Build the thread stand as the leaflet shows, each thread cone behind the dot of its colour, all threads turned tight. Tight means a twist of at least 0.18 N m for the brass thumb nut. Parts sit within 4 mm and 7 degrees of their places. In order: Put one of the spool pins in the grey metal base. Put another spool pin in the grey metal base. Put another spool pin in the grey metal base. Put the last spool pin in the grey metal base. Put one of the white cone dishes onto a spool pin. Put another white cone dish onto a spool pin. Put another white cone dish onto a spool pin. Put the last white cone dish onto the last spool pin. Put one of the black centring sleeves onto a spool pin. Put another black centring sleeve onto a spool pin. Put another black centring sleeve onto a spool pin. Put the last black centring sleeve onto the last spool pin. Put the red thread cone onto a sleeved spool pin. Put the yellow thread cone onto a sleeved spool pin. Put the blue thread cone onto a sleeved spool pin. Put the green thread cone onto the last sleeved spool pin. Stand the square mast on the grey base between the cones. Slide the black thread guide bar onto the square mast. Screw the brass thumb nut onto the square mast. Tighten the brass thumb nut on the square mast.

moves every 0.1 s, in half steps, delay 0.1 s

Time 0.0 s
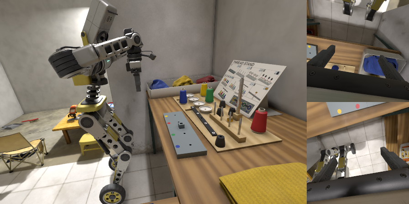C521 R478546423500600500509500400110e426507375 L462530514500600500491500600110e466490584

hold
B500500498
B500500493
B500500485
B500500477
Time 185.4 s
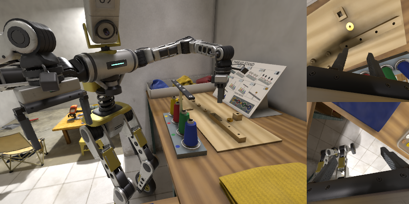C521 R443546325500600500439500421110e372507326 L580572414500600499454499411048e552505480

L550572508501462498500
L546574507501462498500
L540568505500466500500
L533556504499472502500
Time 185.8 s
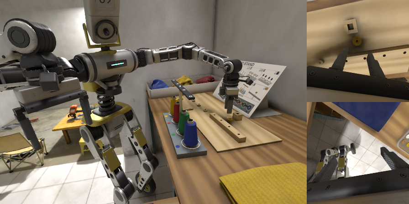C521 R443546325500600500439500421110e372507326 L590588416500600500480500402048e552513475

L519532503500484500500
hold
hold
hold
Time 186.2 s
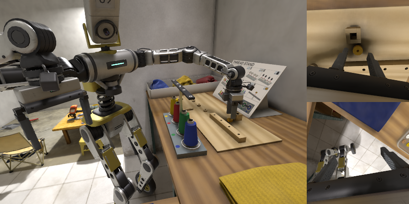C521 R443546325500600500439500421110e372507326 L592592416500600500487500401048e552515473

L499518502e500502497
L497536500e499510492
L498538499
L498528499
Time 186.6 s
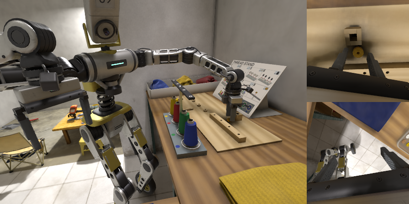C521 R443546325500600500439500421110e372507326 L592597416500600500487500401048e552517471

L498514499
L500504500
hold
L500500500500500500460
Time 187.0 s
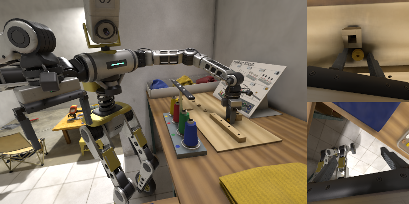C521 R443546325500600500439500421110e372507326 L592599416500600500487500401048e552518471

L500500500500500500460
L500500500500500500470
hold
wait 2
L497474500500498500500
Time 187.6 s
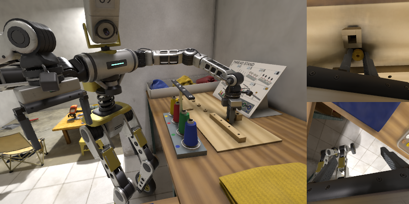C521 R443546325500600500439500421110e372507326 L592599416500600500487500401027e552518471

L494446500500496500500
L484424497500492500500
L470416493500486500500
L452416488500480500500
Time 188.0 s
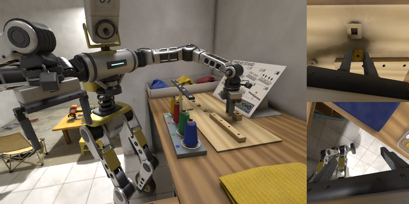C521 R443546325500600500439500421110e372507326 L588585416500600500493500400027e552510476

L437422488502472501500
L428426486500468503500
L428428486499468502500
L426428485500468500500e491454508
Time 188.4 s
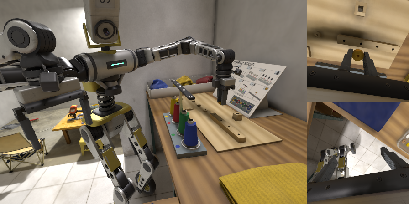C521 R443546325500600500439500421110e372507326 L574569413500600499515499401027e551501481

L426428485502466501500e489454504
L426428485502466501500e487454500
L426430485500468503500
L426430485499468502500
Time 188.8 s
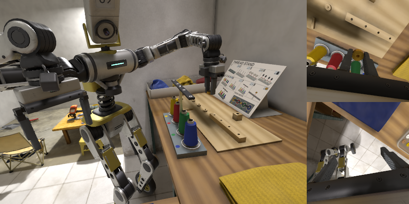C521 R443546325500600500439500421110e372507326 L558553410500600500539500408027e549491481

L426428485500468500500
L425432484500466500500
L420442483502464501500
L416462482502464501500
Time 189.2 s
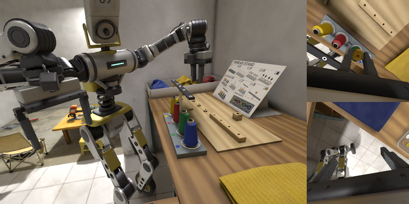C521 R443546325500600500439500421110e372507326 L541539406501600500560499420026e545482479

L415484483500466500500
L426504485499472502500
L445514491499478502500
L471512494
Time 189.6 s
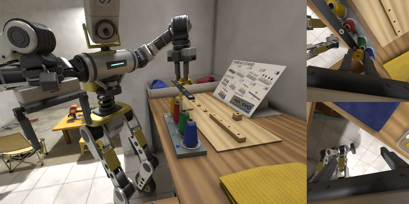C521 R443546325500600500439500421110e372507326 L526538403501600500576499435026e542478474

hold
hold
L500500500
L500500503
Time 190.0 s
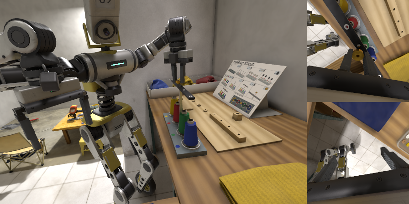C521 R443546325500600500439500421110e372507326 L525539403500600499577499436026e542478473

L508502509
L516504516
L512508513502500501500
L505512507
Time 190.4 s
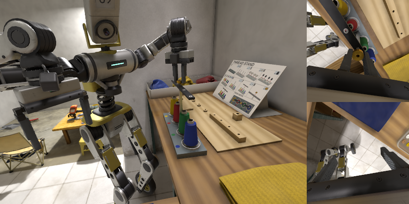C521 R443546325500600500439500421110e372507326 L527540406500600500577500436026e543479476

L502514501
L500512500
L500508500
hold
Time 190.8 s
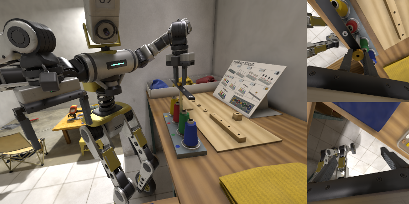C521 R443546325500600500439500421110e372507326 L527542406500600500577500436026e543480475

hold
L500502500500544500500
L500502500500588500500e507514501
L500502500500608500500
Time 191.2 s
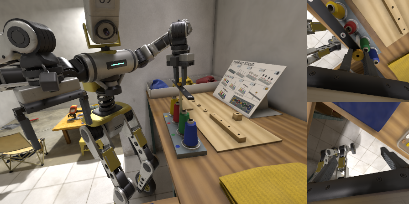C521 R443546325500600500439500421110e372507326 L527542406500600500553500415026e544481475

L500502500500610500500
L500502500500610500500
L500502500500610500500
L500502500500610500500e508516499
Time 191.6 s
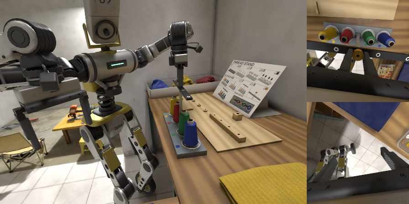C521 R443546325500600500439500421110e372507326 L527542406500600500476500403026e547486475

L500502500500608500500
L502502501500608500500
L502502501500610500500
L500502500500610500500
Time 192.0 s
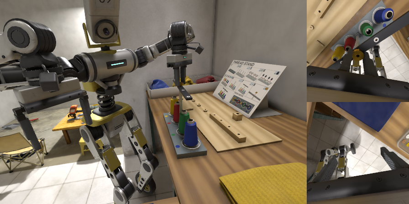C521 R443546325500600500439500421110e372507326 L527542406500600500413500450026e548490475

L500502500500608500500e504512498
L500502500500608500500
L500502500500610500500
L501502498500610500500
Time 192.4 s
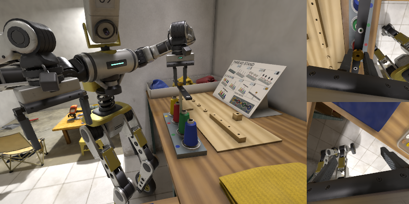C521 R443546325500600500439500421110e372507326 L527542406500600500404500528026e549493474

L501502498500610500500
L500502500498610499500e503512500
L500502500498608499500
L501502498500608500500
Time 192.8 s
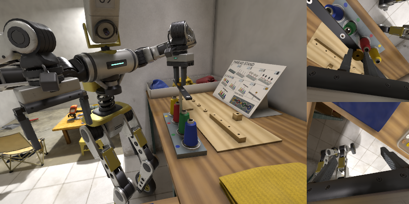C521 R443546325500600500439500421110e372507326 L527542406500600500454500589026e550496474

L501502498500610500500
L500502500500610500500
L500502500500608500500e501508498
L501502498500608500500
